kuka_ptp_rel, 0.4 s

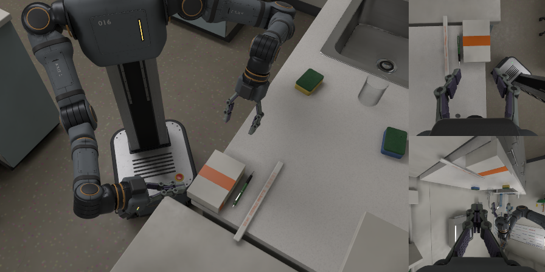R joints 52 -9 59 64 -99 109, 608 69 171, -11 92 -37, -99 -12 0, 0. L joints 18 72 125 90 -90 -8, 451 281 178, 30 -30 -91, -71 -70 0, 70. Torso joints 718. Camera 1051 37 1079, -54 12 -83, 23 97 0

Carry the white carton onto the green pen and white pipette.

R: PTP_REL {A1 0.11, A2 -0.04, A3 -0.21, A4 -0.04, A5 0.07, A6 -0.08}
R: GRIP(0.3)
L: PTP_REL {A1 -0.10, A2 0.01, A3 -0.17, A4 -0.04, A5 0.09, A6 -0.20}
SET_torso({t1 -32.7})
